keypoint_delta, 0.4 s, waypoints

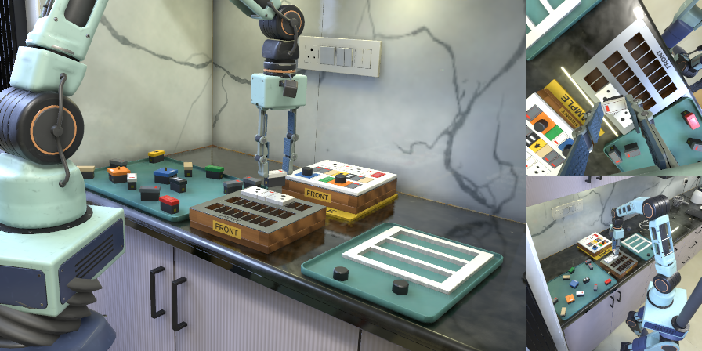R 35 300 1107, 0 100 0, -88 0 -48, 43. Base. Camera 421, 1 28 96, 100 -3 0

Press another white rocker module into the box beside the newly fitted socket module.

R541500481479500511523500487
